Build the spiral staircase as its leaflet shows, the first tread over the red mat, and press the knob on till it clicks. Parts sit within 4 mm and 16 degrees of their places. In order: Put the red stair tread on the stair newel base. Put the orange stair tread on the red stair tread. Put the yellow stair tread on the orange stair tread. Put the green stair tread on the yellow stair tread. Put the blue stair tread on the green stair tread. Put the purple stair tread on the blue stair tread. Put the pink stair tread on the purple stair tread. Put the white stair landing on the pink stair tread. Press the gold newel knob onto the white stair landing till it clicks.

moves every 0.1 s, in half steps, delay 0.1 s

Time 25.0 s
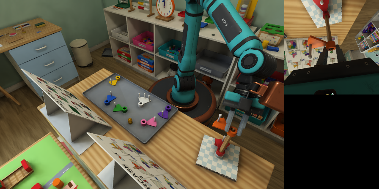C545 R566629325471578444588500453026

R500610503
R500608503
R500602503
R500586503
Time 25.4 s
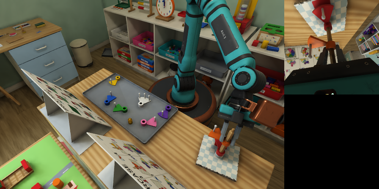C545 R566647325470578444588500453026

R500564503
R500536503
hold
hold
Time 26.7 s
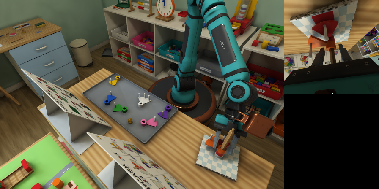C545 R567655327471578444588500453046

R503402576500506500500
R485392600500508500500
R461402615500510500500
R436426625500510500500
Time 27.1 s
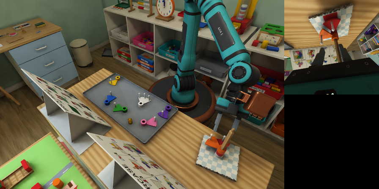C545 R565640340469578445587500450046

R416454631500510500500
R403478632500510500500
R398498632500508500500
R393512630501508501500
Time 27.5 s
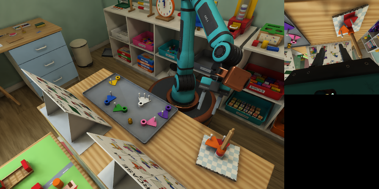C545 R548635364466578447584499445046

R392520628501508501500
R391524625501508501500
R392528624502508501500
R395528618502508501500
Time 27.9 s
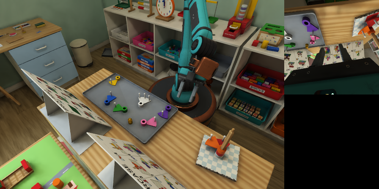C545 R532639382464578448582499443046

R403528609500508503500
R409526601
R415526593500506503500
R418526588
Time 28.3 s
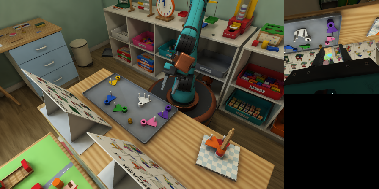C545 R517643399462577449580500440046

R422524583502506501500
R423524582
R425522581
R424522580502504501500
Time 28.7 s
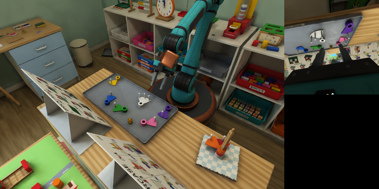C545 R504647414461577450579500439046

R424522581
R424520581502506501500
R423520580
R422518582
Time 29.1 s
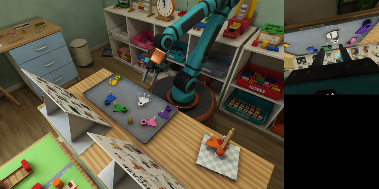C545 R493650426460577451578500437046

R422518584
R421518586500504500500
R417516591
R413516593
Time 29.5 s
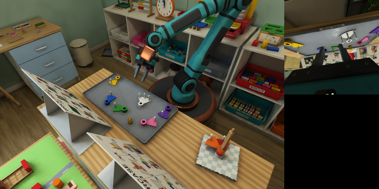C545 R479653441460577450577499436046

R409514599
R404514606
R399514610
R403514605
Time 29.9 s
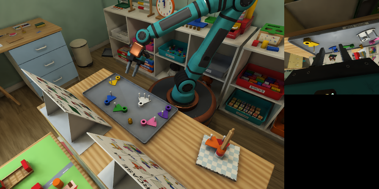C545 R466655455460577450577499436046

R413512590
R433514566
R450514543
R469512522
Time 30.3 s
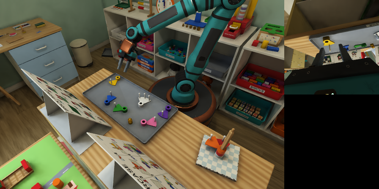C545 R454657467460577451577499436046

R485506511
hold
hold
R500500500
R493514493
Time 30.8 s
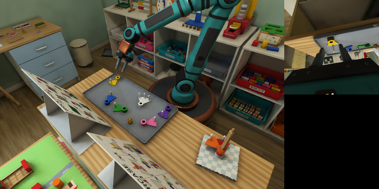C545 R452659468459577451577500436046

R487530484
R478542475
R475546473
R477542474
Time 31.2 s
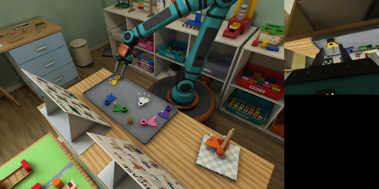C545 R449665464460578451577500436046

R482534477
R489522485
hold
hold
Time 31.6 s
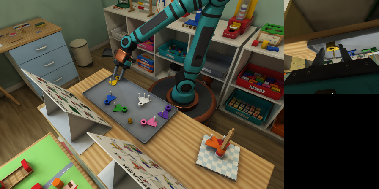C545 R447669462460578451577500436046

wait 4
R503498502
hold
hold
hold
R502498501500500500460
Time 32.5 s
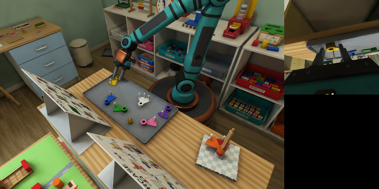C545 R447669462459577451577500436046

R502498501500500500460
R502498501500500500460
R502498501500500500474
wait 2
R511472488500502500500
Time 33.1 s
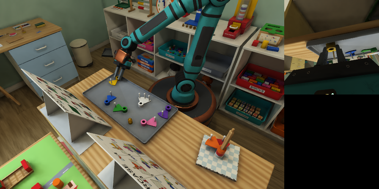C545 R447669462460578452577500436026

R525446471500504500500
R550428442500510500500
R572430419499514502500
R584440404499518502500
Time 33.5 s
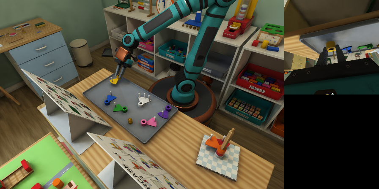C545 R453660454458578454573500432026

R585450404499518502500
R581460408497518501500
R574466412497516501500
R571470415497516501500
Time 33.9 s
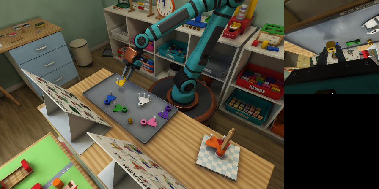C545 R467653438452578459566501425026

R569472418498516499500
R568474419498516499500
R567474421498514499500
R566474422498514499500
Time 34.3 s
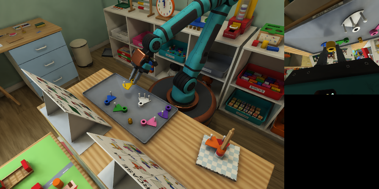C545 R479648423448578464557501418026

R566474422498516499500
R567474421498516499500
R567474420498516499500
R569472420498516499500
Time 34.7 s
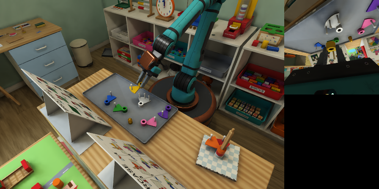C545 R489645412445578468550500414026

R569470417500518500500
R571470416500518500500
R577468410500520500500
R582466405500520498500
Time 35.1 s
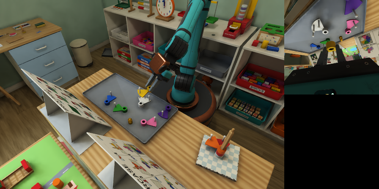C545 R502639396441577475540500408026

R589462396500522498500
R597460389500522498500
R604456383500524500500
R608454379500524500500
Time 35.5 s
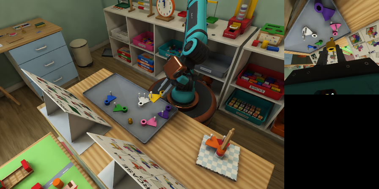C545 R516633381439577481529500404026

R610452377500522500500
R612452378500520498500
R614454380500518498500
R613454379502518498500
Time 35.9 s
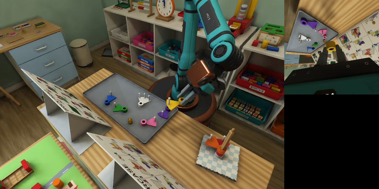C545 R536624358437577489516499401026

R612458378502516500500
R612460379502516500500
R605468385500512500500
R595474398500510500500
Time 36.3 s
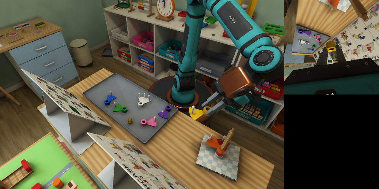C545 R552618341437577494509500400026

R578484415
R559494436500504500500
R540498457
R520500478500502498500
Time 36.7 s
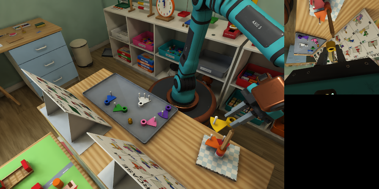C545 R564617328436577496506500400026

hold
hold
hold
hold
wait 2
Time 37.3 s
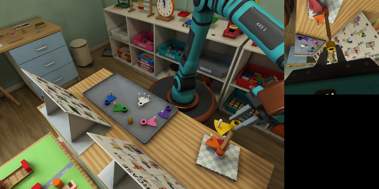C545 R565617327437578496505500400026

R498498502
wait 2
R498508502
R498520502502500498500
R498530502
R498532500
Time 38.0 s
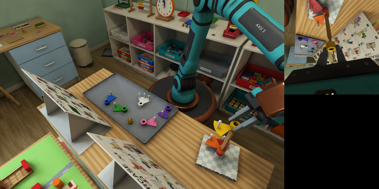C545 R564620327438578497505500400026

R498532500
R498536502
R498552502
R498572502
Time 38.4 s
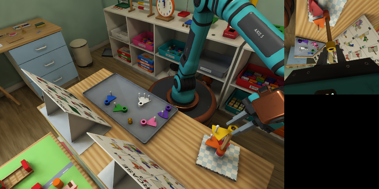C545 R565626327438578497505500400026

R498590502
R498598502
R498596502
R498590502
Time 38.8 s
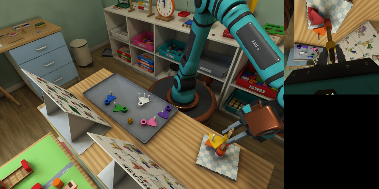C545 R565642327438578497505501400026

R498574502
R498554502
R498532502
R498514502
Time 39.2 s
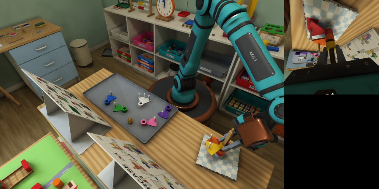C545 R565653327438578497505500400026

hold
hold
hold
R498498500500500500520
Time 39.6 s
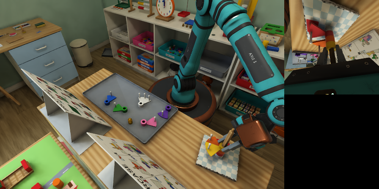C545 R565653327438578497505500400026

hold
hold
R498498502
R510486508
R530468514
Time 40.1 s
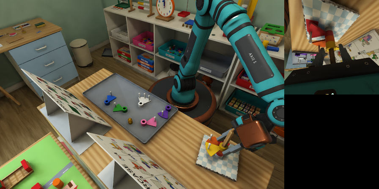C545 R565653327438578497505500400046

R544454541498496500500
R545456582498490500500
R513472614500482500500
R466494625500476500500
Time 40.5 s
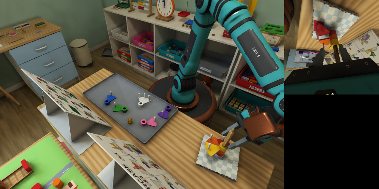C545 R571646337438578494510500401046

R418510615500472500500
R384518600500472500500
R365518587500472500500
R358518577500472500500
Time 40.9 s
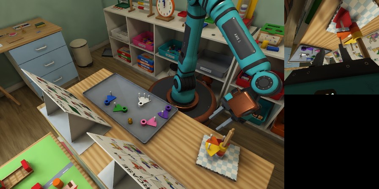C545 R558648353439578485524500403046

R353516570500472502500
R350514566500472502500
R349512562500474502500
R351510560498474502500
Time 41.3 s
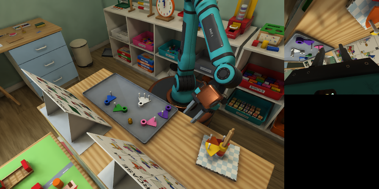C545 R531652365443578475541500409046

R354508562498476502500
R358508563498478502500
R363506563500482502500
R364506568499484502500
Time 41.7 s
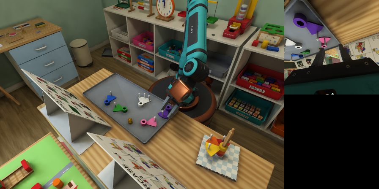C545 R510654374446578468551500414046

R367506571499488504500
R366506579499490504500
R370506585
R381506583
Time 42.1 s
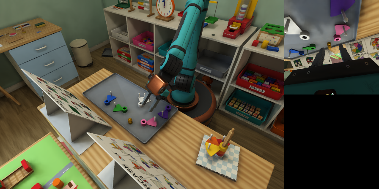C545 R488655386448577463558500418046

R398506573
R422510554
R444512534499502502500
R465510519
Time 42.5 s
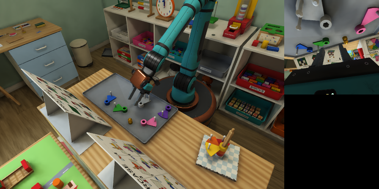C545 R472658397448577463558500419046

hold
hold
hold
hold
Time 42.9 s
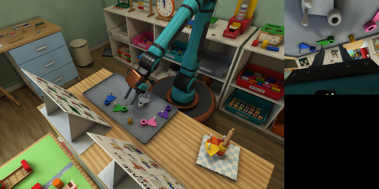C545 R469658398448577463558500418046

hold
hold
R502498501
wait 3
R493514495
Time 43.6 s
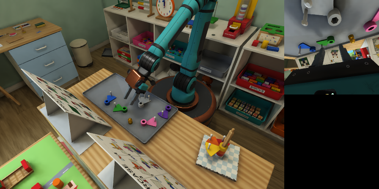C545 R469658398447577463558500418046

R483530489
R473544481
R469546480
R471540481
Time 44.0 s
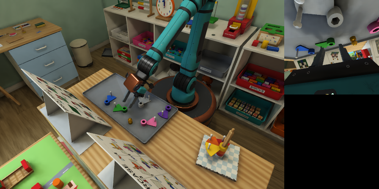C545 R466665396448577463558500418046

R476532485
R484520490
hold
R498502499
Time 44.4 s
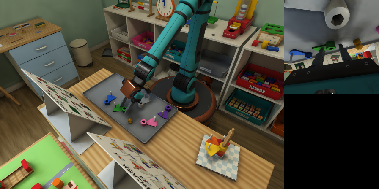C545 R462669393448577463558500418046

hold
hold
R501498503500500500460
R501496503500500500460
R501496503500500500468
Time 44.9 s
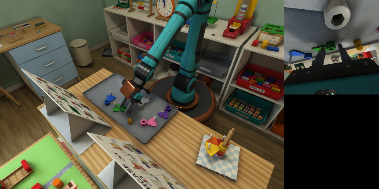C545 R462669393448577463558500418026

hold
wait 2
R511472493500496500500
R525446484500490500500
R557426461500476500500
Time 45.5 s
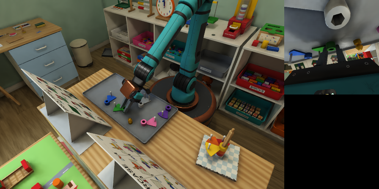C545 R463667393448577463558500419026

R587422441500462500500
R610428424500450500500
R622436417498444499500
R627438413498442499500
